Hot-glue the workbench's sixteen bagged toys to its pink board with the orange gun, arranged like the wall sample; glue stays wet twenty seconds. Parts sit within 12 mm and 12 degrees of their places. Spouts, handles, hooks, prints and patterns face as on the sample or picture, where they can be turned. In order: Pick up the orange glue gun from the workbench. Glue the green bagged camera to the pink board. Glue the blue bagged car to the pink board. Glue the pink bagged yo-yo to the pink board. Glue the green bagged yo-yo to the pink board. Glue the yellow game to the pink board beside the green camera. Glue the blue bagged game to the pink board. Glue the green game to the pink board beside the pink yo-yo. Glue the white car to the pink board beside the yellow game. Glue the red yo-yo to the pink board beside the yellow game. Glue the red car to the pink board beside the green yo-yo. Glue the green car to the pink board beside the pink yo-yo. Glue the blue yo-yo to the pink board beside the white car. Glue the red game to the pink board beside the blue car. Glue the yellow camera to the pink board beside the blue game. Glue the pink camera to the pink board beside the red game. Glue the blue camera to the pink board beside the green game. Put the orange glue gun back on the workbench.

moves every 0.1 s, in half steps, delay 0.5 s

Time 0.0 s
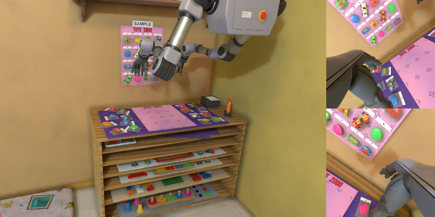C518 R534583700500600500463500593096t515488623i526605624m505606625r484606622l460602603e600535618 L474574612500600500537500407096t515512623i526395624m505394625r484394622l460398603e507545514

hold
Lm500502500
Lm500519499r501511501l501502501
Lm500544485r504542494l505524507
Li500501500m500554462r505563467l511553495
Lm500540457r503549448l512559467
Lm500516470r501520458l507536454
Lm500504488r500503480l501509467
Lm500501494r500501493l499498486
Lm500500496r500500495l500499494
Lm500500497
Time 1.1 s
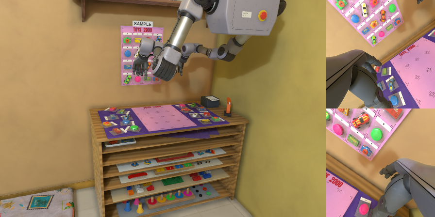C518 R534583700500600500463500593096t515488623i526605624m505606625r484606622l460602603e600535618 L474574612500600500537500407073t515512623i526396625m505453590r489458590l472453596e507545514

Rr501490501l500498501
Rr504458494l505476507
Rr505437467l511447495
Rr503451447l512441467
Rr501479455l507464454
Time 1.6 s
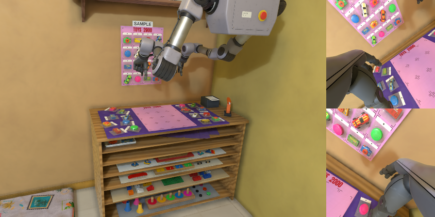C518 R534583700500600500463500593096t515488623i526605624m505606625r484606622l460602603e600535618 L474574612500600500537500407071t515512623i526396624m505456575r489460566l473462560e507545514

Rl501491467
Rr500500493l499502486
Rl500501494
hold
R504502502501502502500
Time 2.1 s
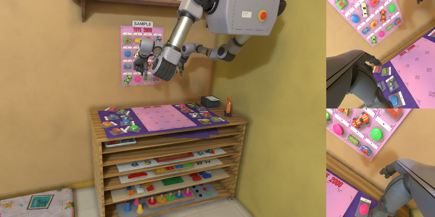C518 R534583700500600500463500593096t515488623i526605624m505606625r489540573l473537576e600535618 L474574612500600500537500407071t515512623i526396624m505457575r489460566l473462560e507545514

R511504507501508502500
R519508512504512502500
R525510518505516504500
R533514520506520506500
R541516525509524506500
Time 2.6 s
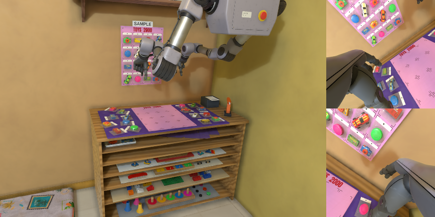C518 R534583700500600500463500593096t515488623i526605624m505606625r489540566l473538560e600535618 L474574612500600500537500407071t515512623i526396624m505457575r489460566l473462560e507545514

R547518528511526507500
R554516531513530511500
R560516534514532512500
R567516534518532515500
R573512535522534517500
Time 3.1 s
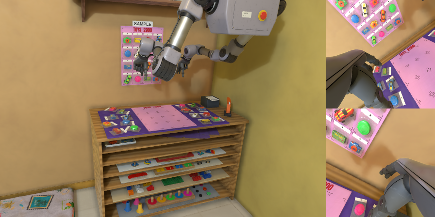C518 R542586706496600506479494598096t515488623i526605624m505606625r489540566l473538560e604538617 L474574612500600500537500407071t515512623i526396624m505457575r489460566l473462560e507545513

R579510534523534519500
R582506532526532519500
R586502530529530525500
R587498524530528526500
R588492522533524527500
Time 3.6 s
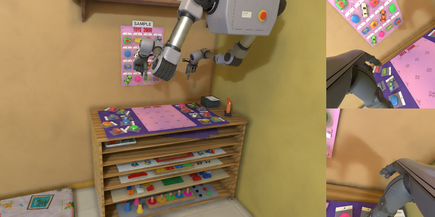C518 R558590715487596524511478597096t515488623i526605624m505606625r489540566l473538560e613543614 L474574612500600500537500407071t515512623i526396624m505457575r489460566l473462560e507545514

R586484518535520530500
R580474512536512532500
R568460508540504532500
R544440506545492529500
R508410502550474521500
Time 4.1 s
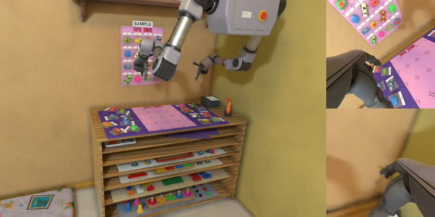C518 R581590724476582552543460581096t515488623i526605624m505606625r489540566l473538560e626549609 L474574612500600500537500407071t515512623i526396624m505457575r489460566l473462560e507545513

R468392494550458509500
R436392483546450498500
R420402471537446487500
R421422461527448479500e485500498
R432442457519450474500e481500495
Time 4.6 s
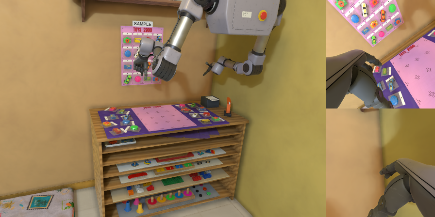C518 R594574727455547576552445565096t515488623i526605624m505606625r489540566l473538560e639553602 L474574612500600500537500407071t515512623i526396624m505457575r489460566l473462560e507545513

R442464453509454469500
R456484454499458463500
R476500461491468459500
R494512464485478455500
R512520469479488457500
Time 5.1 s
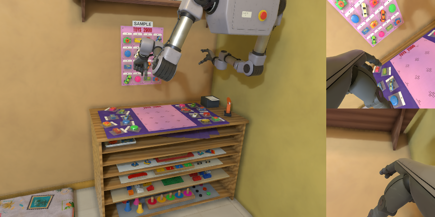C518 R575551718426534558512422561096t515488623i526605624m505606625r489540566l473538560e637553600 L474574612500600500537500407071t515512623i526396624m505457575r489460566l473462560e507545514

R529524475474496457500
R544522480472506458500
R558518484472514458500
R567514483472522461500
R573508482472530465500
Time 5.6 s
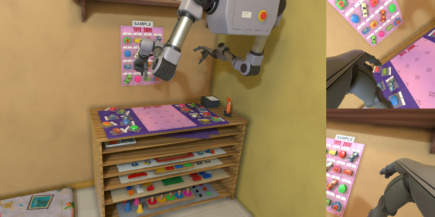C518 R570553707433566533467433566096t515488623i526605624m505606625r489540566l473538560e632553599 L474574612500600500537500407071t515512623i526396624m505457575r489460566l473462560e507545514

R576504480474534469500
R577498477476536472500
R576494475478538476500
R572490473480540479500
R565488472482538483500
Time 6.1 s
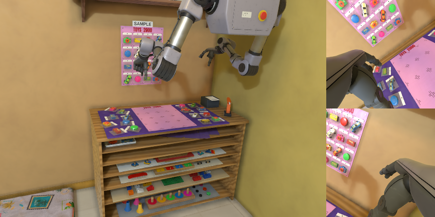C518 R587558701465592520461467586096t515488623i526605624m505606625r489540566l473538560e629553598 L474574612500600500537500407071t515512623i526396624m505457575r489460566l473462560e507545513

R558486472483536484500
R551486472487534487500
R545488473489530490500
R535490477493524492500
R529490482494520494500
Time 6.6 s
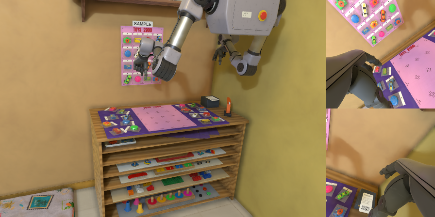C518 R608556694489599509491490599096t515488623i526605624m505606625r489540566l473538560e627553597 L474574612500600500537500407071t515512623i526396624m505457575r489460566l473462560e507545513

R520492486495516496500
R514494492498510497500
R507498496498504497500
R502500499499502498500
hold
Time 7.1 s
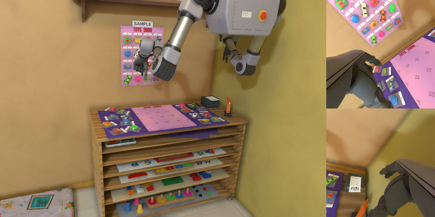C518 R620553686498600501517499599096t515488623i526605624m505606625r489540566l473538560e625552597 L474574612500600500537500407071t515512623i526396624m505457575r489460566l473462560e507545514

hold
R493506485499492505500t500501500i500499500m500499500 L505496520503496493500t500499500i499505501
R485512467498486513500t500504501i500496501m500495500 L511492545508492481500t500496501i499509501
R476522444499474522500t500507501i499493501m500492500 L518488580512488469500t500492501i499508501
R465530423499464529500t500510501i499491501m500490500 L522484606517484462500t500492501i500505500
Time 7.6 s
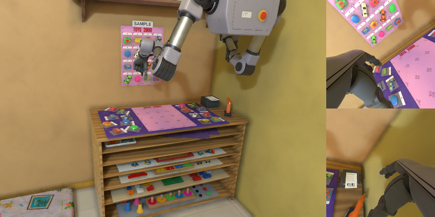C518 R622552685500600500522500598096t515488623i526605624m505606625r489540566l473538560e624552597 L474574612500600500537500407071t515512623i526396624m505457575r489460566l473462560e507545514

R461532412496460533500t500511500i499490500m500489500 L528484621520480455500t500493500
R460532414496462533500t500511500i499490500m500489500 L530484620519480454500t500495501i500505501m500500499l500500499
R470526434498470527500t500502500i500501500m500499500 L528482621520480453500t500499500i500501500
R480516456497478518500t500508500i500497500m500496500r500501499l500500499 L530484624520478453500i500499500
R490506480499488510500t500504500r500501500 L530486624521478454500
